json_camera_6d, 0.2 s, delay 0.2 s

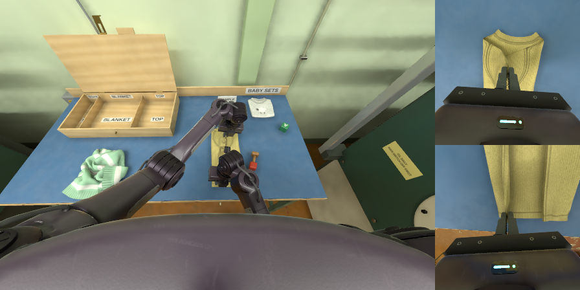R 2 166 646, -20 53 83, 98 10 18, 3. L 43 -54 757, -18 34 92, 98 9 16, 4. Base. Head 0 57. Camera 665, 0 -54 -84
{"right": {"position": [0.002, 0.166, 0.646], "rotation": [-0.007, -0.845, 0.535, 0.979, 0.103, 0.175], "gripper": 0.003}, "left": {"position": [0.043, -0.054, 0.757], "rotation": [0.029, -0.937, 0.349, 0.984, 0.089, 0.156], "gripper": 0.004}, "base": [0.000, 0.000, 0.000], "head": [-0.001, 1.000]}

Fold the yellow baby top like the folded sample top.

{"right": {"position": [0.005, 0.169, 0.652], "rotation": [-0.007, -0.844, 0.537, 0.974, 0.117, 0.196], "gripper": 0.000}, "left": {"position": [0.054, -0.042, 0.775], "rotation": [0.039, -0.946, 0.321, 0.980, 0.099, 0.172], "gripper": 0.004}, "base": [0.000, 0.000, 0.000], "head": [0.000, 1.000]}
